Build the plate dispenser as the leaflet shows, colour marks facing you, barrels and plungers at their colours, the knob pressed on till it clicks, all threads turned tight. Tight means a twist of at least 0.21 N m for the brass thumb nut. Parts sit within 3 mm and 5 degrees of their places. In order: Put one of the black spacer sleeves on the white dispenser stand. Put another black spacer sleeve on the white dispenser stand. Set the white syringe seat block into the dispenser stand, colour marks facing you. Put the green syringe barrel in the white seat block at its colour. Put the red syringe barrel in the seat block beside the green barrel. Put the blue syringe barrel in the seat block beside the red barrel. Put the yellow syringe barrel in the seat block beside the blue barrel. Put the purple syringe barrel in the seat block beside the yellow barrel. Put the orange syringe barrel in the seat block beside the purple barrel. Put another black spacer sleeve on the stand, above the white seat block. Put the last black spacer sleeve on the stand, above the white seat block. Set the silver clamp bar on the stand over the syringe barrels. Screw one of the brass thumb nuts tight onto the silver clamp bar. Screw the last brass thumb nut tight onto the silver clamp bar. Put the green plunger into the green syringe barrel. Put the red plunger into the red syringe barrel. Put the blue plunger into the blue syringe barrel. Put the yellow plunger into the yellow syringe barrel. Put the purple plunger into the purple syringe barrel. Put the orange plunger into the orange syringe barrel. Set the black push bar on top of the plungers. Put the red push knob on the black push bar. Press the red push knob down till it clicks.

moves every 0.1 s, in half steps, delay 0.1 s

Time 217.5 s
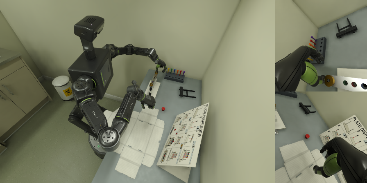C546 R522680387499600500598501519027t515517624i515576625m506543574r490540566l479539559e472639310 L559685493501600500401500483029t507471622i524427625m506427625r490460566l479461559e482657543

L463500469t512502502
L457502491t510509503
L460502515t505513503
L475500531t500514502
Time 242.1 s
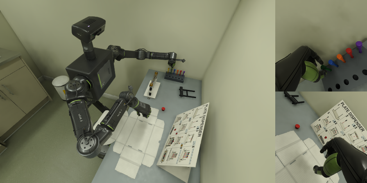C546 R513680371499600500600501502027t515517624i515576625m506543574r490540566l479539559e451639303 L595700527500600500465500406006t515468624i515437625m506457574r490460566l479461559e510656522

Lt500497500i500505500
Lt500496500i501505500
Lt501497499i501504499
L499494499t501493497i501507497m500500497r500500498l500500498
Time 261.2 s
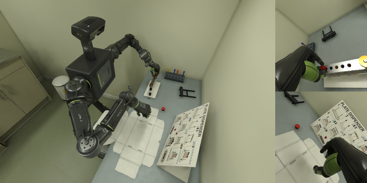C546 R513680371499600500600501502027t515517624i515576625m506543574r490540566l479539559e451639303 L544680479503600498400503500011t515472625i516437626m507455563r490458557l478458551e484632550

L523472513500484500500t500502500m500501504r500501507l500502504
L544484523501474501500t500499500i500499500m499501506l500501503
L560498532501468501500i500501500m499500505r500500504
L567506536500466500500r500500502l501500502
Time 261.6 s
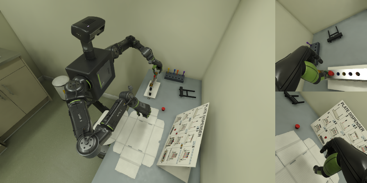C546 R513680371499600500600501502027t515517624i515576625m506543574r490540566l479539559e451639303 L553677484502600499402502482015t515474624i515432626m506457571r490460563l478461556e488641546

L566510538500464500500r500500502
L564510536500464500500m500500502r500500502l500500502
L566508535501464499500l500500502
L566510535503466500500
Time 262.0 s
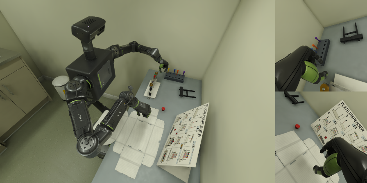C546 R513680371499600500600501502027t515517624i515576625m506543574r490540566l479539559e451639303 L567680492501600498409500459014t515474624i515432626m506457573r490460565l478461557e496650539

L567510536503464500500l500500502
L564510539501464499500
L563510541501464499500l501500501
L559514545501464499500
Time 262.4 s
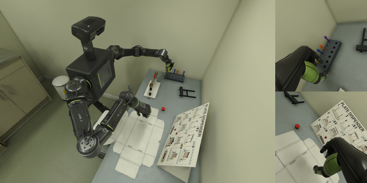C546 R513680371499600500600501502027t515517624i515576625m506543574r490540566l479539559e451639303 L582683501501600499423500436014t515474624i515432626m506457574r490460566l478461560e504655530

L556516548501466499500
L552518553501464499500
L548520557501464499500
L543520560501466499500
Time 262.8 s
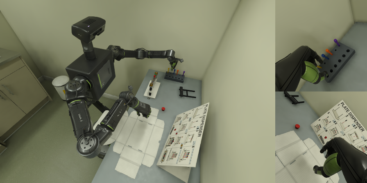C546 R513680371499600500600501502027t515517624i515576625m506543574r490540566l479539559e451639303 L594687512500600499443499418014t515474624i515432626m506457574r490460566l479461560e511656521

L537520558501466499500
L526516545500474497500
L516510533501482499500
L507504519501490499500
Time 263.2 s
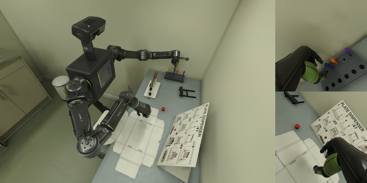C546 R513680371499600500600501502027t515517624i515576625m506543574r490540566l479539559e451639303 L602692524499600499464499407014t515474624i515432626m506457574r490459566l479461560e517654514

L502498504
hold
hold
L499506499
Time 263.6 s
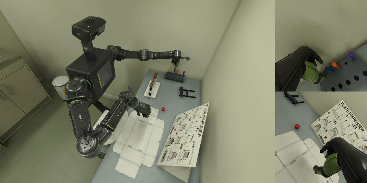C546 R513680371499600500600501502027t515517624i515576625m506543574r490540566l479539559e451639303 L602693524500600499465499406014t515474624i515432626m506457574r490459566l479461560e517653513

L499516499
L499522499
L499524499t499496500i500506500
L497518497
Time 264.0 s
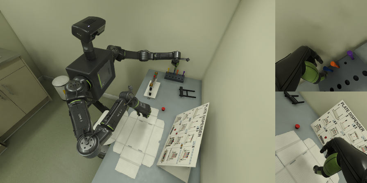C546 R513680371499600500600501502027t515517624i515576625m506543574r490540566l479539559e451639303 L603697524500600499465499406014t515474624i515432626m506457574r490459566l479461560e517655512

L497508497t499496500i500506500
Lt500496500i500507500
Lt501496500i501506500
Lt500496500i501507500
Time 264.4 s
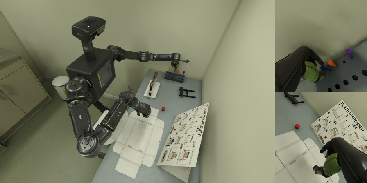C546 R513680371499600500600501502027t515517624i515576625m506543574r490540566l479539559e451639303 L603699524500600499465499406005t515469624i516441626m506457574r490459566l479461560e517656512

Lt500499500i500504499
L497498500t501495498i501507497m500500499r500500499l500500499
L497496500t501490497i502511496m500500497r500500497l500500497
L496480499t501489496
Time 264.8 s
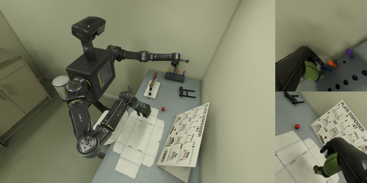C546 R513680371499600500600501502027t515517624i515576625m506543574r490540566l479539559e451639303 L603699524500600499465499406004t515469624i516443626m506457574r490460566l479461559e517656512

L497462497t501488497m500500497r500500497e502482507
L493448496500504500500t501489497m500500497r500500497l501499498
L485440489500510500500m500500497l501499498
L465440471500518500500
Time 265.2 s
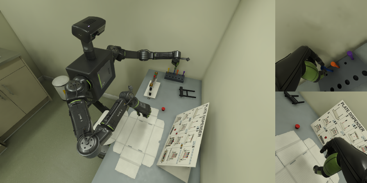C546 R513680371499600500600501502027t515517624i515576625m506543574r490540566l479539559e451639303 L602691524500600499463499407003t515468624i516443626m506457570r490460562l479460556e516652516

L443440456500528500500m500500497r500500497l500500498
L429442447500534500500
L423442442500536500500
L422444437499538501500t502490497m500500497r500499497l500499498
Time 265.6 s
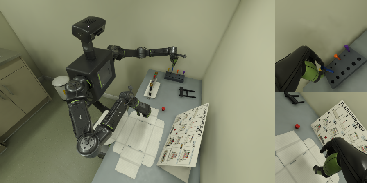C546 R513680371499600500600501502027t515517624i515576625m506543574r490540566l479539559e451639303 L588677512501600500441501419003t515468624i516443626m506456567r490460559l479460554e508653527

L422444437499538501500e475480537
L423444439499536501500
L423442439499536501500m500499498r500499499l500499499e484470526
L423442439499538501500e486454528
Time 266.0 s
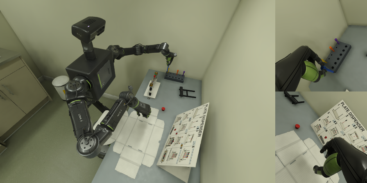C546 R513680371499600500600501502027t515517624i515576625m506543574r490540566l479539559e451639303 L573666500501600500423501436003t515468624i516443626m506456564r490459557l478459552e502648535

L423442439499538501500e489446525
L423444439499536501500r499499499e494448516
L423446439499536501500e496452513
L428454440499534501500e503458503
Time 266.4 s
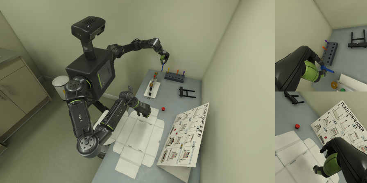C546 R513680371499600500600501502027t515517624i515576625m506543574r490540566l479539559e451639303 L557654487501600500408501460003t515468624i516443626m506455563r490458556l478458551e500636539

L435466447499530501500e503472503
L447494457499526501500e497484503
L460524469499522501500e486500512
L475552480499524501500e470500521
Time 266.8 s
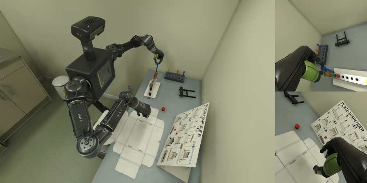C546 R513680371499600500600501502027t515517624i515576625m506543574r490540566l479539559e451639303 L544651476501600500402501481003t515468624i516443626m506455563r490458556l478458551e499633540

L487568491499526501500e455500532
L494560497499522501500e459500528
L497542500500516500500
L499520499
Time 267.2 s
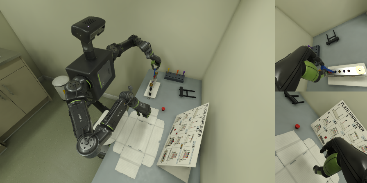C546 R513680371499600500600501502027t515517624i515576625m506543574r490540566l479539559e451639303 L542665475500600500400500499003t515468624i516443626m506455563r490458556l478458551e491633546

hold
hold
hold
L499498499498500496500
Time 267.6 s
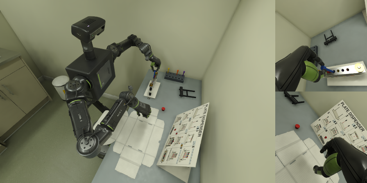C546 R513680371499600500600501502027t515517624i515576625m506543574r490540566l479539559e451639303 L542666475500600500400500500003t515468624i516443626m506455563r490458556l478458551e491632546

L500498500
L500500500500500497500
L499502499
L499504499
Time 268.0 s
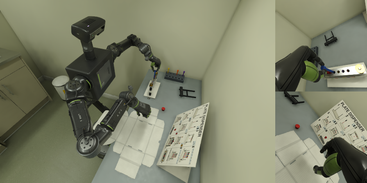C546 R513680371499600500600501502027t515517624i515576625m506543574r490540566l479539559e451639303 L542667474503600499400503500003t515468624i516443626m506455563r490458556l478458551e490632546

L499506499
L497508500
L496508499
hold
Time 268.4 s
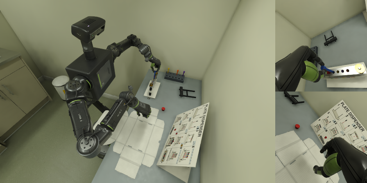C546 R513680371499600500600501502027t515517624i515576625m506543574r490540566l479539559e451639303 L543668474503600499400503500003t515468624i516443626m506455563r490458556l478458551e490632547

hold
hold
L497502500
L497506500
L497506500
